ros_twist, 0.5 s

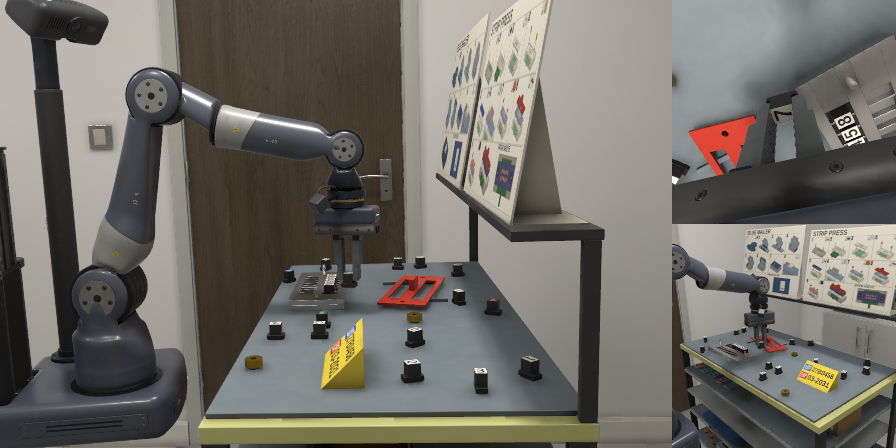R 497 -65 78, 0 -1 -100, -91 41 -1, 18. Base. Camera 351 -1225 342, 11 98 -15, 99 -11 -4

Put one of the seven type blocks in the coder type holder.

twist: {linear: {x: -0.019, y: 0.197, z: 0.027}, angular: {x: 0.00, y: 0.01, z: 0.31}}
gripper: {position: 0.010}
cmd_vel: {linear: {x: 0.000, y: 0.000}, angular: {z: 0.000}}
